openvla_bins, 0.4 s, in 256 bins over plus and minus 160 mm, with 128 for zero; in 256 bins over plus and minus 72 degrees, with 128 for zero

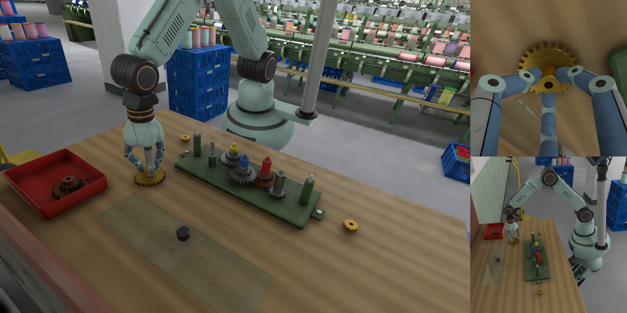R -233 32 665, -8 83 56, 100 9 1, 19, tips 0 -17 146, 15 9 147, -15 9 146. Base. Camera 446, 8 -83 -55

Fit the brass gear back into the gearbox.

139 106 117 128 128 128 8 128 130 126 125 125 125 131 126 125 128 128 128
